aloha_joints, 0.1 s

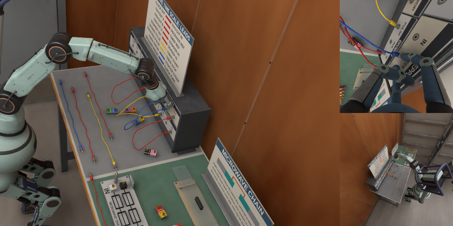R joints 25 23 70 19 54 -33, 608 -223 220, 46 1 -89, 89 2 46, 31, tips 0 29 103, 18 11 146, -18 10 147. Torso joints 218. Base. Camera -18 -1400 1418, 36 64 -68, 92 -36 16
[0.442, 0.394, 1.229, 0.334, 0.948, -0.580, 0.22, 0.000, 0.029, 0.103, 0.018, 0.011, 0.146, -0.018, 0.010, 0.147, 0.218, 0.000, 0.000, 0.000]

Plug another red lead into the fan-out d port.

[0.431, 0.332, 1.255, 0.255, 0.952, -0.400, 0.22, 0.000, 0.029, 0.102, 0.018, 0.010, 0.146, -0.018, 0.010, 0.147, 0.218, 0.000, 0.000, 0.000]
